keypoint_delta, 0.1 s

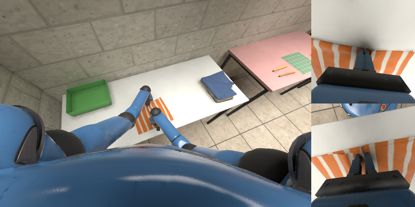R 1 899 288, 0 100 -1, -93 0 -38, 16. L -76 899 473, -1 100 0, 94 1 35, 4. Base. Head 5 62. Camera 914, 0 88 47, 100 0 0

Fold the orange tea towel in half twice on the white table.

R501502499504501502496501499 L500500500504501502496501499 B500500500
